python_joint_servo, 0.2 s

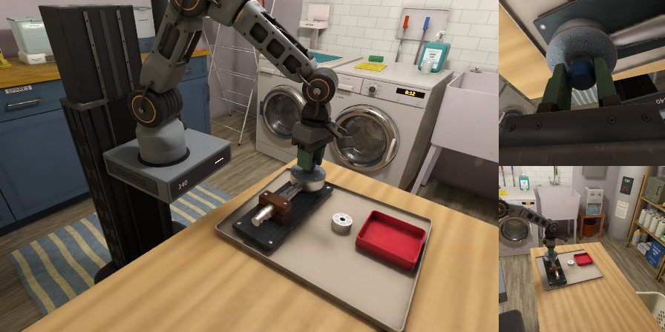R joints -11 23 103 0 54 -152, 501 85 107, 0 0 -100, -30 -96 0, 31. Torso joints 427. Base. Camera 709 -529 468, -46 73 -52, 84 54 2
arm.servo_j([-0.193, 0.404, 1.798, -0.006, 0.939, -2.645])
arm.gripper.move(0.031)
torso.move(0.427)
base.move(0.000, 0.000, 0.000)

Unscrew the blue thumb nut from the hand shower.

arm.servo_j([-0.193, 0.402, 1.798, -0.006, 0.939, -2.924])
arm.gripper.move(0.046)
